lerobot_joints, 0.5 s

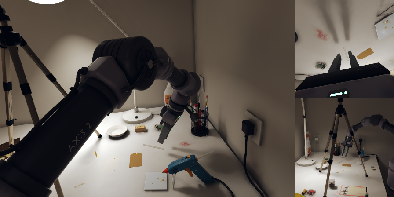R joints -10 59 62 7 76 51, 596 213 58, -11 41 -91, -97 -25 0, 29. Torso joints 15. Camera 111 -221 480, 66 67 -35, 67 -73 -12
{"j1.pos": -10.1, "j2.pos": 58.6, "j3.pos": 62.0, "j4.pos": 6.6, "j5.pos": 75.9, "j6.pos": 51.0, "grip.pos": 27, "t1.pos": 15.1}

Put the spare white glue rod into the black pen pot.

{"j1.pos": -10.4, "j2.pos": 59.6, "j3.pos": 63.1, "j4.pos": 8.2, "j5.pos": 73.2, "j6.pos": 51.0, "grip.pos": 27, "t1.pos": 15.1}
